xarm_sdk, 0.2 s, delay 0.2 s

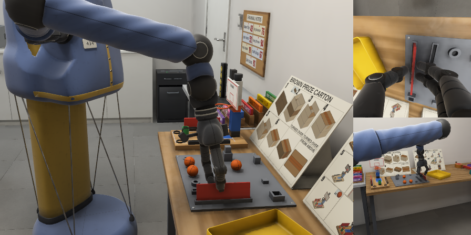R 934 -392 60, 27 -7 -96, -60 77 -22, 16, tips 0 -20 177, 15 19 178, -15 19 178. Base. Camera 1294 -1224 534, -49 82 -31, 86 52 2
arm.set_servo_cartesian([933.9, -391.9, 60.0, -167.0, 9.6, -140.0])
arm.set_gripper_position(91)
arm.move_thumb(0.0, -20.0, 176.7)
arm.move_index(15.2, 19.0, 177.7)
arm.move_middle(-15.2, 18.7, 177.9)
base.move(0.0, 0.0, 0.0)

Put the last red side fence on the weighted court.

arm.set_servo_cartesian([935.1, -391.6, 54.9, -166.9, 9.7, -139.9])
arm.set_gripper_position(89)
arm.move_thumb(0.0, -19.6, 176.2)
arm.move_index(15.2, 18.8, 177.7)
arm.move_middle(-15.2, 18.6, 177.9)
